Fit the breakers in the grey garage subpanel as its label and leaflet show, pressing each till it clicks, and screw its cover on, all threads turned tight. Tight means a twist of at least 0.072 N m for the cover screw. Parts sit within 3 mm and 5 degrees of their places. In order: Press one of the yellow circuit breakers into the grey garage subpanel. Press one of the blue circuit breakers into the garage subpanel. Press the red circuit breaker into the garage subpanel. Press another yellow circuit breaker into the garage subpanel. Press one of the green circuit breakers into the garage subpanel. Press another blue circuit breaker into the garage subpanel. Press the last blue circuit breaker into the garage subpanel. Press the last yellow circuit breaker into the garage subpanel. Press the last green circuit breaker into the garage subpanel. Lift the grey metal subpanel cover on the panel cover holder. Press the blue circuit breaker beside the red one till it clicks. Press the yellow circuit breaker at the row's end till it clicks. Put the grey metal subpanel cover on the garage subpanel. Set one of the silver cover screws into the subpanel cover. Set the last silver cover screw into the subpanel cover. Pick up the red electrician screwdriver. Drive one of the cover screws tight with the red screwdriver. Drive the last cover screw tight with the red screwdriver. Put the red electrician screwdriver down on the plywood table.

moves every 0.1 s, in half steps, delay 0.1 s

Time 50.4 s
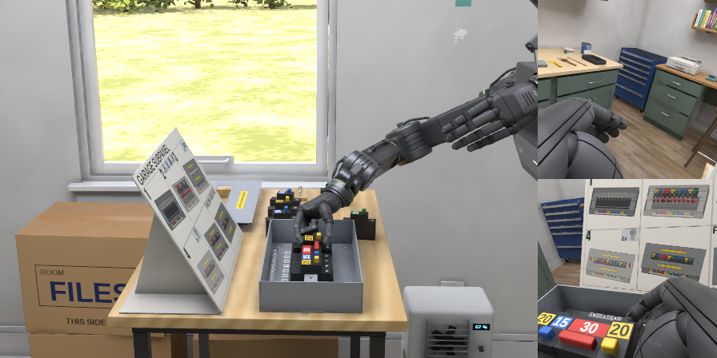C516 R522635605494568427400500508022t512515604i513561605m505538553r492536547l482535543e588608701 L574561526433559545559506580081t513510603i518411604m503411605r489410602l476412586e686566508

R505468510
Rt502522495i503479494
hold
hold
hold
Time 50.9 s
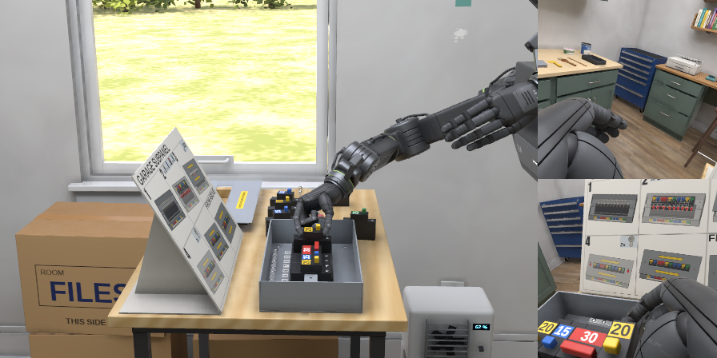C516 R523631606494568427400500508022t512515604i514562605m505538553r492536547l482535543e587606702 L575561526433559545559506580081t513510603i518411604m503411605r489410602l476412586e686566508

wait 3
R502498504
R502496504
hold
hold
Rt501521495
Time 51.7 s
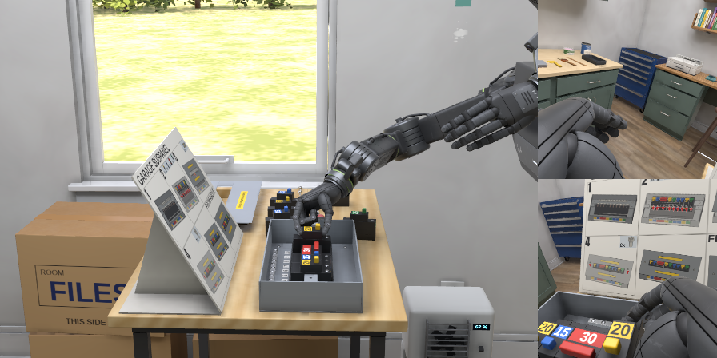C516 R522631607494568427400500508022t511515604i514562605m505538553r492536547l482535543e587606702 L575561526433559545559506580081t513510603i518411604m503411605r489410602l476412586e687566508

hold
hold
R501508499497502497500
R501516496494504495500
R500524494491504495500e504512490
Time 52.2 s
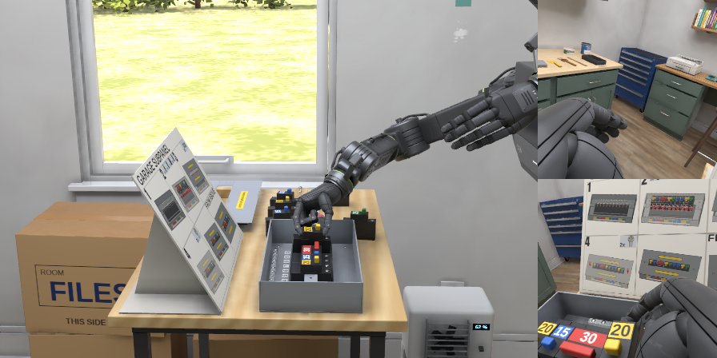C516 R522631606495568427400501509022t509515604i514562605m505538553r492536547l482535543e587606702 L575561526433559545559506580081t513510603i518411604m503411605r489410602l476412586e687566508

R498528496493504496500
R500528497t504521496
R503530500
R501532501
R501532501
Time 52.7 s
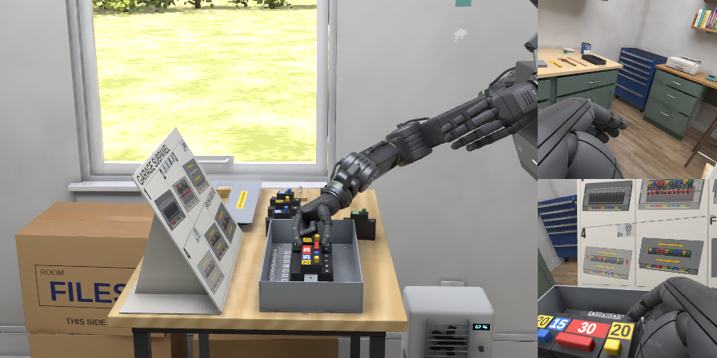C516 R522637605495565424401504510023t511514605i515561605m505538553r492536547l482535543e588609700 L575561526433559545559506580081t513510603i518411604m503411605r489410602l476412586e687565508

hold
R501526501t501523494i500481494
Rt501523494
hold
hold
